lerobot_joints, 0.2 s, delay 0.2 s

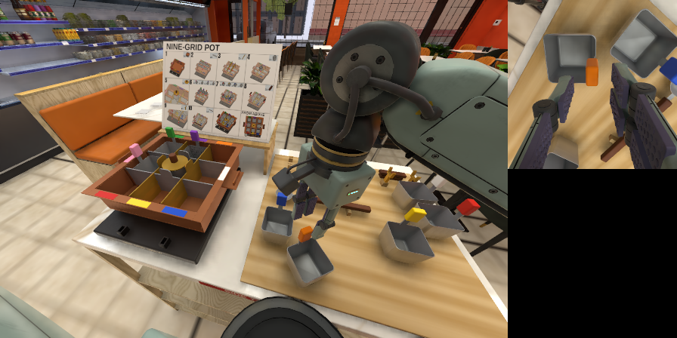R joints 77 110 -39 132 -39 109 -59, 439 -4 1065, 0 0 -100, 74 67 0, 36. Torso joints 605. Base. Camera 235 31 1343, 71 27 -65, 36 -93 0
{"j1.pos": 76.8, "j2.pos": 109.7, "j3.pos": -39.1, "j4.pos": 131.8, "j5.pos": -38.9, "j6.pos": 108.8, "j7.pos": -58.9, "grip.pos": 30, "t1.pos": 604.7, "forward.pos": 0.0, "left.pos": 0.0, "turn_left.pos": 0.0}

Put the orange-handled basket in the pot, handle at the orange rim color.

{"j1.pos": 78.7, "j2.pos": 107.2, "j3.pos": -43.5, "j4.pos": 138.2, "j5.pos": -42.7, "j6.pos": 104.0, "j7.pos": -59.3, "grip.pos": 30, "t1.pos": 604.5, "forward.pos": 0.0, "left.pos": 0.0, "turn_left.pos": 0.0}
